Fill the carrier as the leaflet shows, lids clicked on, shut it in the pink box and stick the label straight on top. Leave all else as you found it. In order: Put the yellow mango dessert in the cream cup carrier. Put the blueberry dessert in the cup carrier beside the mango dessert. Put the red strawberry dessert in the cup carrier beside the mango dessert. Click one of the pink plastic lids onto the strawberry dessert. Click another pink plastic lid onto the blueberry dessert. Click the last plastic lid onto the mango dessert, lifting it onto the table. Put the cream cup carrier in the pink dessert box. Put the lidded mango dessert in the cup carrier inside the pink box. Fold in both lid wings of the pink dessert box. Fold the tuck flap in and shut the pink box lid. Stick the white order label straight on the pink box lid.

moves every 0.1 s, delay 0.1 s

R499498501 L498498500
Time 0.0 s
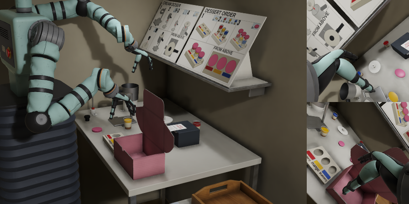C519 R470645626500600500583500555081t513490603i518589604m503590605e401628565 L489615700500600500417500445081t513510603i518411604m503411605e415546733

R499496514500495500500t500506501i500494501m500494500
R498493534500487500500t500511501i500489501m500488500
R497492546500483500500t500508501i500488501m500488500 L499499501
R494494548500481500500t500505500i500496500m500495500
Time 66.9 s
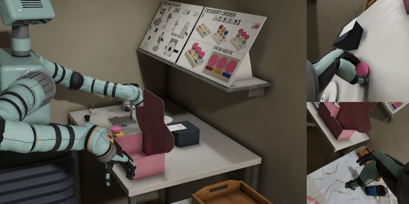C519 R476658517500600500577500564064t512501605i518577605m503577605e405591457 L499687683500600500405500532043t513490605i518435605m504435605e406627696

L482477486499497498500
L470482476499495497500
L465484471499495497500
L465485470498495497500
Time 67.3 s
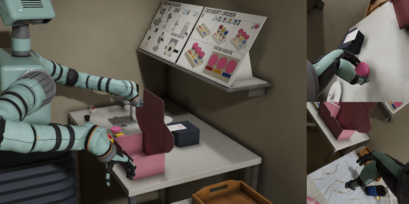C519 R476658517500600500577500564064t512501605i518577605m503577605e405591458 L490678675504600500404504526043t513490604i518435606m503435605e395627703

L465486470498495496500
L465487470498495496500
L465487470498494497500
L465488471499494497500
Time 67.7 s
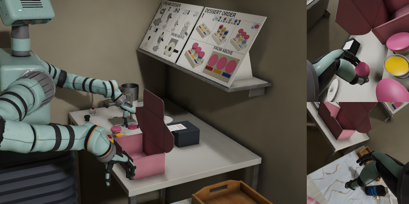C519 R476658517500600500577500564064t512501605i518577605m503577605e405591457 L475672662510600499402510518043t513490604i518435606m503435605e384631705

L470495475499496497500
L477502480499497498500
L487503489
hold
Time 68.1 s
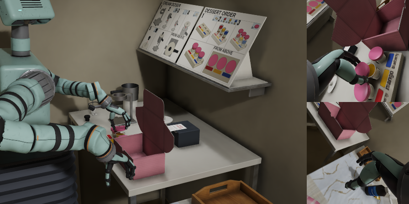C519 R476658517500600500577500564064t512501605i518577605m503577605e405591457 L464671652514599499402514512043t513490604i518435606m503435605e378637703

L499499500
hold
L499499500
L499500497
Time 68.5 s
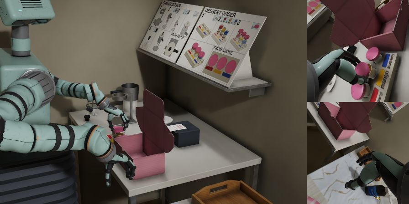C519 R476658517500600500577500564064t512501605i518577605m503577605e405591457 L464672651514599499402514512043t513490604i518435606m503435605e378637703

L500500494
L500501496
L500503499
L499504501
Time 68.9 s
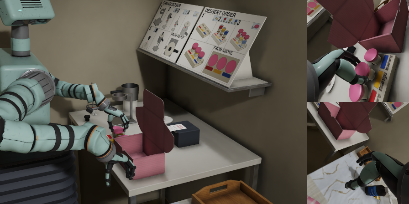C519 R476658517500600500577500564064t512501605i518577605m503577605e405591457 L464673650514599499402514512043t513490604i518435606m503435605e379638701

L499503501
L501501500
L503500500
L504499500
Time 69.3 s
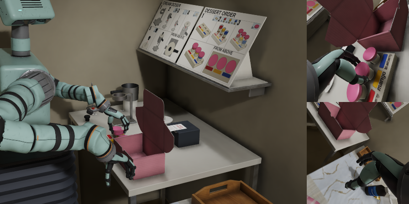C519 R476658517500600500577500564064t512501605i518577605m503577605e405591457 L465674650514599499402514512043t513490604i518435606m503435605e379639701

L504499499500500501500
L504500500501499507500
L503501500502499513500
L500501500501500510500
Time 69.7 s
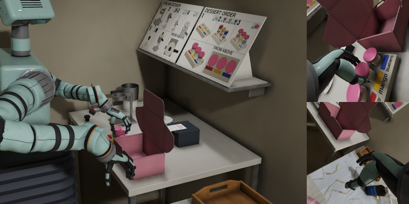C519 R476658517500600500577500564064t512501605i518577605m503577605e405591457 L466675650506600500401506511043t513491604i518436606m503435605e385637700

L498501500
L497502501
L497504501
L498506501
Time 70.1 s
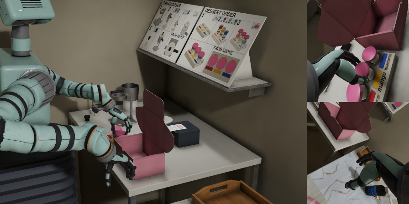C519 R476658517500600500577500564064t512501605i518577605m503577605e405591457 L466675649500600500401500511043t513491604i518435606m503435605e386637700

L498507501
hold
L499504501
L499499501
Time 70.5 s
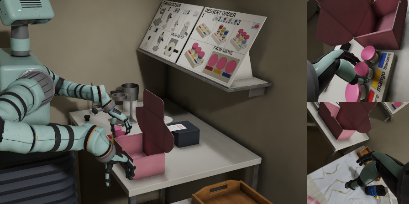C519 R476658517500600500577500564064t512501605i518577605m503577605e405591457 L466676649500600500401500511043t512491604i518436605m503435605e386637700

L498494501
L498491501
L499489501
L499491500
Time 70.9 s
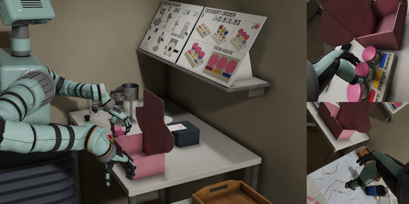C519 R476658517500600500577500564064t512501605i518577605m503577605e405591457 L466674650500600500401500511043t512491604i518436606m503435605e386636701

L499496500
hold
hold
L499485501
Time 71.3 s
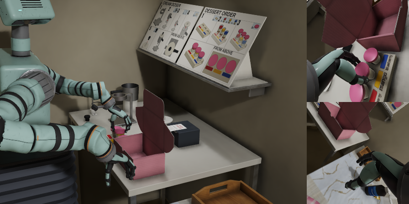C519 R476658517500600500577500564064t512501605i518577605m503577605e405591457 L466673650500600500401500511043t512491604i518436606m503435605e386635701

L501473503
L511478513500498500500
L521490524500496500500
L527501531500495500500
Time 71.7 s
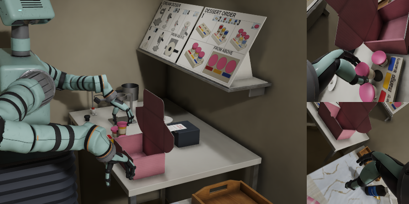C519 R476658517500600500577500564064t512501605i518577605m503577605e405591457 L471665655500600500400500508043t512491604i518436606m503435605e390630703

L530507534500495500500
L530509534500495499500
L528510533500494499500
L521515526501495499500
